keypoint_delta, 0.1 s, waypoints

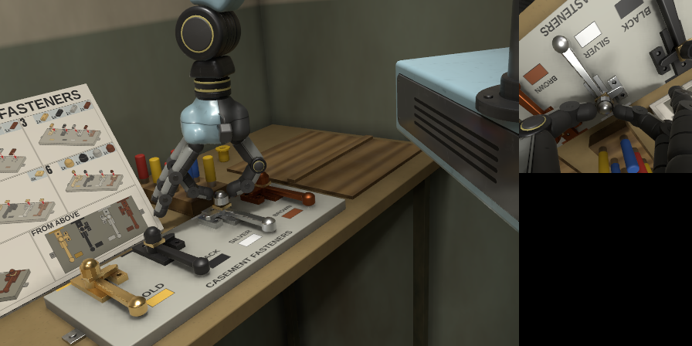R -107 339 804, -8 100 -1, -98 -8 -21, 22, tips 0 -25 158, 30 104 172, 0 21 161, -30 107 170. Base. Camera 401, -4 35 93, 99 11 0

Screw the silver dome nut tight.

R500500500503501504497500494t500499500i500516489m500502500r500513490 B500500500
